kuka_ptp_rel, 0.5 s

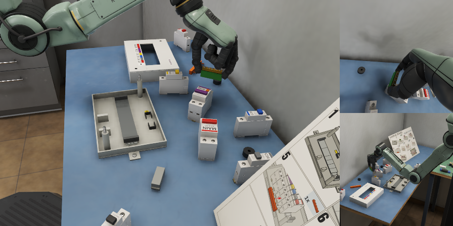R joints 54 25 93 -17 -85 26, 428 -545 102, 0 0 -100, 12 -99 0, 32, tips 20 20 148, 19 89 150, 8 54 76, -14 52 67. Torso joints 691. Base. Camera -196 -732 451, 71 35 -61, 46 -89 3

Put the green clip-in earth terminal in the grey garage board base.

PTP_REL {A1 -0.06, A2 -0.06, A3 -0.14, A4 -0.04, A5 0.15, A6 0.10}
GRIP(17.4)
SET_torso({t1 39.9})
